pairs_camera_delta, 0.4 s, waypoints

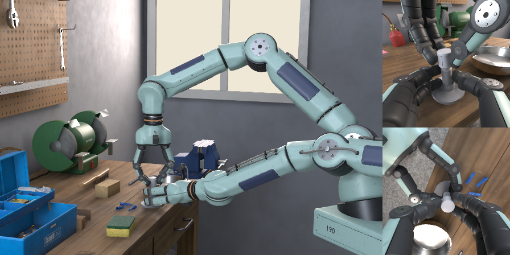R -122 163 1936, -1 99 16, -100 0 -10, 16, tips 0 -20 176, 15 18 178, -15 20 177. L -120 214 1939, -72 14 68, 67 -12 73, 15, tips 0 20 176, 15 -16 178, -15 -19 177. Camera 573, 2 -99 -17

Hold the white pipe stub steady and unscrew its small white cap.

R: position x=-2 y=+0 z=+1 rotation rx=+0.8 ry=-40.6 rz=-6.5 grip=-15 thumb thumb_x=+0 thumb_y=+8 thumb_z=-3 index index_x=+0 index_y=-6 index_z=-2 middle middle_x=+0 middle_y=-5 middle_z=-1 | L: position x=+1 y=+0 z=+0 rotation rx=+0.1 ry=+0.0 rz=+0.1 grip=-15 thumb thumb_x=+0 thumb_y=-27 thumb_z=-13 index index_x=+0 index_y=+20 index_z=-9 middle middle_x=+0 middle_y=+23 middle_z=-10
